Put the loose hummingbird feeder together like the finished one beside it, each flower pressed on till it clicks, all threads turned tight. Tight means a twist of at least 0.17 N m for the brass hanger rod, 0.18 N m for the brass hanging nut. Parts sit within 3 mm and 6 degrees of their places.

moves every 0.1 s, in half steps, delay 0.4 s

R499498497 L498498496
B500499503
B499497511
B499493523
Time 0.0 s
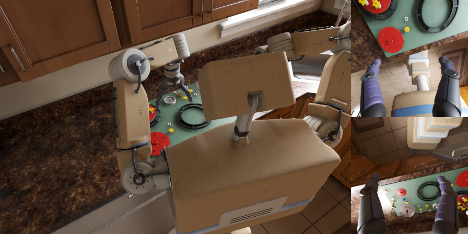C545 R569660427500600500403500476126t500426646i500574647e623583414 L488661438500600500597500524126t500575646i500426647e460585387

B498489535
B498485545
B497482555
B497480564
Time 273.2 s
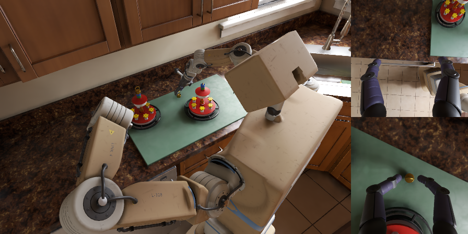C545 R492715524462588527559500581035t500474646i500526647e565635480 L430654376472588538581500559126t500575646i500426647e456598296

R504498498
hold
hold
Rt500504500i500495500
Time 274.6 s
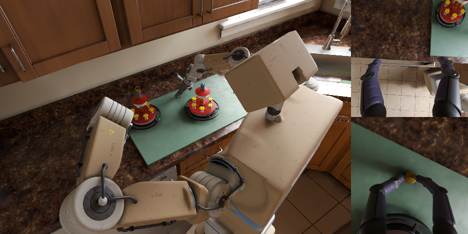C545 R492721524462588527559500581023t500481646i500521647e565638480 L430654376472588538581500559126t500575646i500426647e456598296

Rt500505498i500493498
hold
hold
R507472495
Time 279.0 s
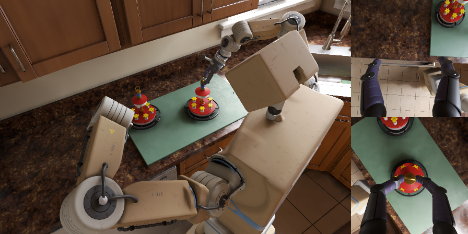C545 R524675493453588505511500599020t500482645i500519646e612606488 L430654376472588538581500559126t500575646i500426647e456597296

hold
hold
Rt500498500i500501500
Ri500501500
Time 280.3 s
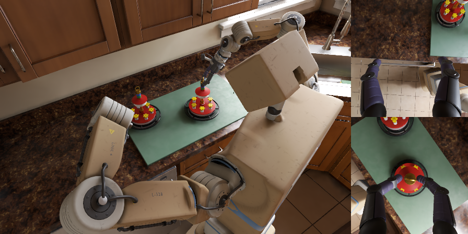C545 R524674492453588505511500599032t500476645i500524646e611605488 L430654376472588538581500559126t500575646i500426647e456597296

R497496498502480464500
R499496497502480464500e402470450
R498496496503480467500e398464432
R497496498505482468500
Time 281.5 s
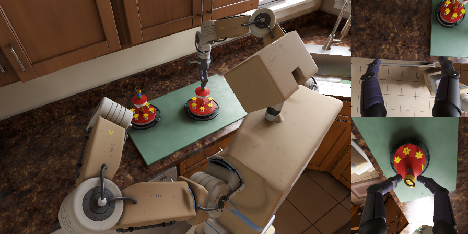C545 R523674493500600500482500598032t500476645i500524646e576592469 L430654376472588538581500559126t500575646i500426647e456597296

R506498501500510500500i500495500
R504500500500516500500t500500499i500498499
R504502500500524500500t500503498i500493497
R504502500500538500500t500507497i500489496
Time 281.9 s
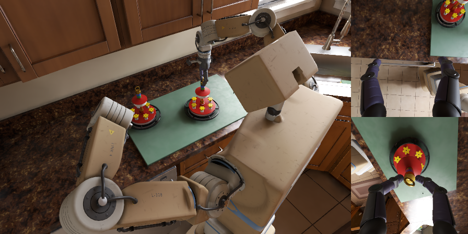C545 R524674493500600500484500599024t500479646i500520647e576592469 L430654375472588538581500559126t500575646i500426647e456598296

R504502500500554500500t500508497i500488495
R503500499500578500500t500507498i500491497
R503500499502600501500t500507498
R503502499502612501500
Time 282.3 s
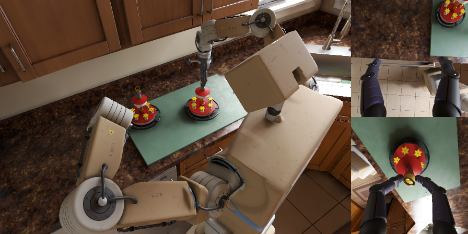C545 R524674493500600500498500600022t500479645i500518646e576593470 L430654376472588538581500559126t500575646i500426647e456598296

R503502499500614500500t500508498i500490497
R503504499500614500500
R504504500500614500500
R504502500500614500500
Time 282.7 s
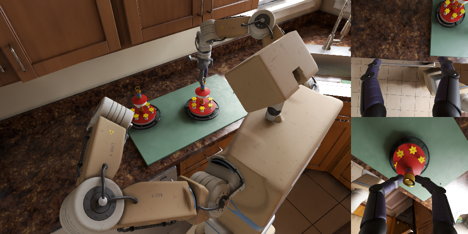C545 R524675493500600500553500585020t500480645i500517646e576596472 L430654376472588538581500559126t500575646i500426647e456598296

R504502500500616500500
R504500500500614500500
R504500500500614500500
R504500500500612500500
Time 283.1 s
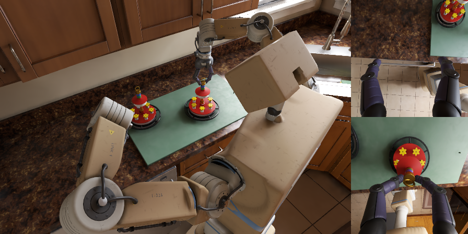C545 R524675493500600500598500520019t500481645i500517646e575600475 L430654375472588538581500559126t500575646i500426647e456598296

R506502501500612500500
R506502501500614500500
R506500501501616498500
R506500501501614498500
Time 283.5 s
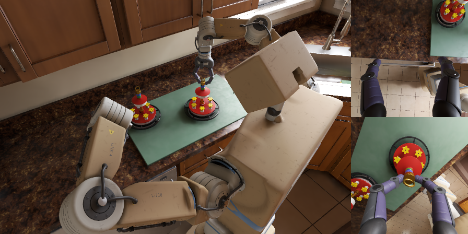C545 R524675493500600500583500444019t500481646i500517646e575602476 L430654376472588538581500559126t500575646i500426647e456597296

R506500501500614500500
R506502501502616501500
R506500501500612500500
R507500500500612500500
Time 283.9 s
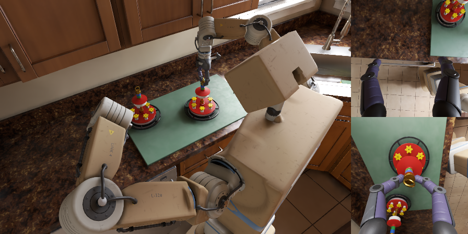C545 R524675493500600500526500404019t500481646i500517646e575602476 L430654375472588538581500559126t500575646i500426647e456597296

R507502500500614500500
R505502499500614500500
R505500499500614500500
R505500499500616500500
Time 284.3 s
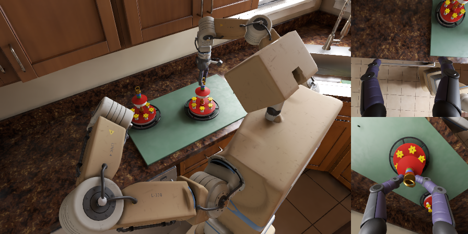C545 R524675493500600500441500419020t500482645i500518646e575602476 L430654376472588538581500559126t500575646i500426647e456597296

R505502499500614500500
R505502499500614500500
R505500499500614500500
R505500499500616500500
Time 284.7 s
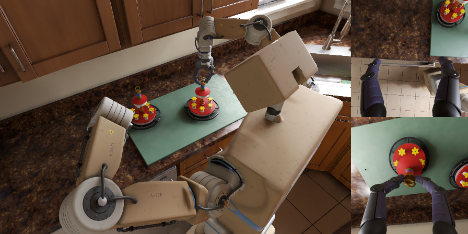C545 R524675493499600500403499476020t500482645i500518646e575602476 L430654376472588538581500559126t500575646i500426647e456598296

R505500499500608500500
R505500499500570500500
hold
hold
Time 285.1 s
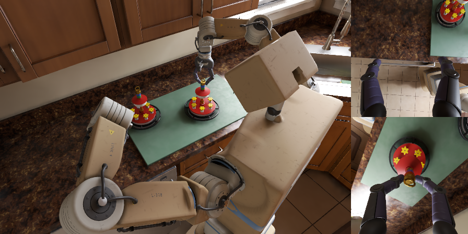C545 R524675493500600500415499553019t500482645i500518646e575602476 L430654376472588538581500559126t500575646i500426647e456598296

hold
R504498500t500503499i500494499
R504498500498498499500t500501500i500499500
R504498500498490499500t500498500i500502500
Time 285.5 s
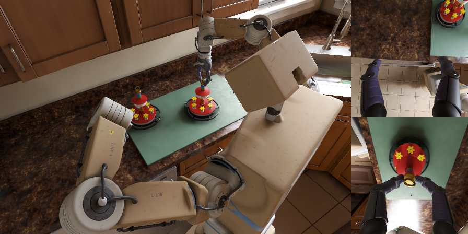C545 R524675493500600501452500588019t500482645i500518646e575602476 L430654376472588538581500559126t500575646i500426647e456598296

R503496499500478500500t500496500i500504500e495488488
R503496499499440502500i500504500e500470479
R505494499499404502500
R505496499499382502500t500498500i500502500
R503498499499380502500i500502500
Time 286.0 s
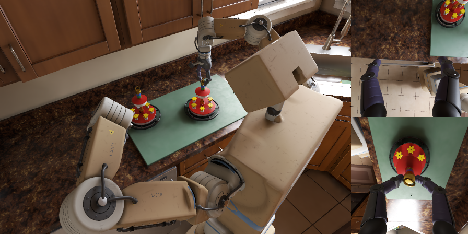C545 R524675493500600500448500586023t500480646i500519646e575601475 L430654376472588538581500559126t500575646i500426647e456598296

R503498499500378500500
R503498499500380500500t500499500e495496493
R505498499500382500500e496504500
R504498500499380502500e495508504
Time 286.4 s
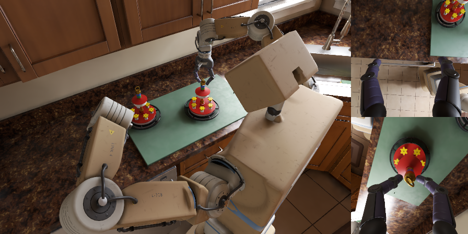C545 R524675493500600499406500535030t500477646i500523646e576596472 L430654375472588538581500559126t500575646i500426647e456598296

R504498500499378502500
R503498499500376500500e495502497
R504498498500380500500e492504498
R504498498500380500500e493506500
